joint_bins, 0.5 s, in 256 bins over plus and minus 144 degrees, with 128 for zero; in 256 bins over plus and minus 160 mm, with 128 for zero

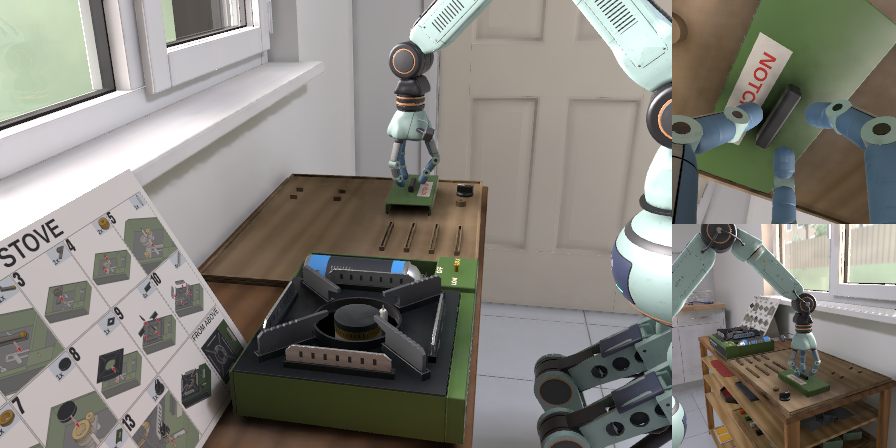R joints 14 23 102 4 44 -17, 455 -119 62, 0 0 -100, 100 1 0, 38, tips 0 -27 147, 23 14 147, -23 13 147. Torso joints 167. Base. Camera 292 1243 497, 22 -90 -37, -97 -22 -3

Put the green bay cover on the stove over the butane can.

128 129 128 128 127 128 65 128 130 128 126 127 128 130 127 128 128 128 128 128
